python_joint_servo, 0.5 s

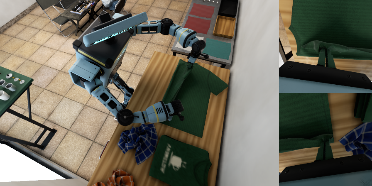R joints 95 26 -73 68 82 -104 40, 553 -197 876, -28 0 -96, 1 -100 0, 3. L joints 109 34 -87 65 88 -90 20, 623 276 937, -2 -1 -100, -19 -98 1, 4. Torso joints 434. Base. Camera 577 -593 1852, -24 45 -86, 92 38 -5
right.servo_j([1.656, 0.449, -1.271, 1.184, 1.424, -1.813, 0.699])
right.gripper.move(0.003)
left.servo_j([1.911, 0.585, -1.514, 1.129, 1.528, -1.576, 0.348])
left.gripper.move(0.004)
torso.move(0.434)
base.move(0.000, 0.000, 0.000)

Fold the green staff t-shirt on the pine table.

right.servo_j([1.658, 0.323, -1.295, 0.898, 1.399, -1.798, 0.545])
right.gripper.move(0.001)
left.servo_j([1.819, 0.418, -1.510, 0.785, 1.476, -1.458, 0.124])
left.gripper.move(0.001)
